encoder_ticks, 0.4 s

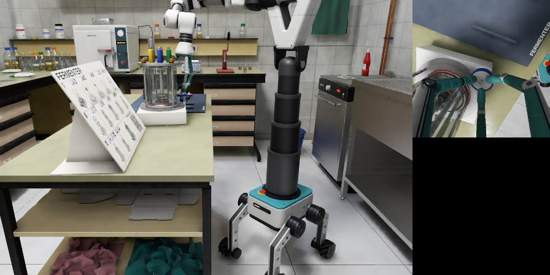R joints 99 72 -118 119 -105 64 100, 417 -285 943, 17 3 -99, -64 77 -8, 19, tips 0 -16 199, 13 8 199, -14 8 200. Torso joints 459. Base. Camera 1223 870 1157, -61 -74 -30, -77 64 0
3173,2867,705,3407,858,2774,3191,19,0,-16,199,13,8,199,-14,8,200,459,0,0,2048

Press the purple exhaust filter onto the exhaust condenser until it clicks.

3189,3040,710,3454,869,2825,3044,20,0,-16,199,14,8,199,-13,8,200,459,0,0,2048
